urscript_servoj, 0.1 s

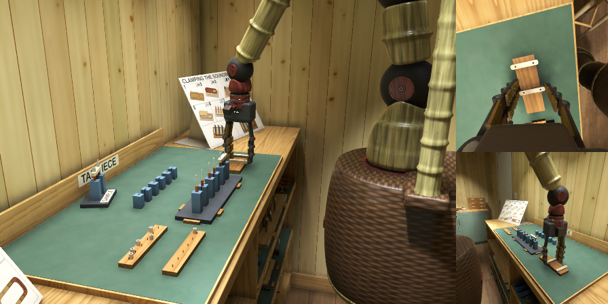R joints 14 10 38 99 0 32 77, 515 -116 50, 0 0 -100, -100 1 0, 60. Torso joints 267. Camera 16 1031 444, 41 -87 -29, -90 -43 0
servoj([0.2367, 0.1811, 0.6634, 1.7269, 0.0017, 0.5641, 1.3423])
rq_move(139)
set_torso([0.267])

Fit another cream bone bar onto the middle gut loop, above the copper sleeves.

servoj([0.2267, 0.1411, 0.6380, 1.7414, 0.0011, 0.6158, 1.2831])
rq_move(158)
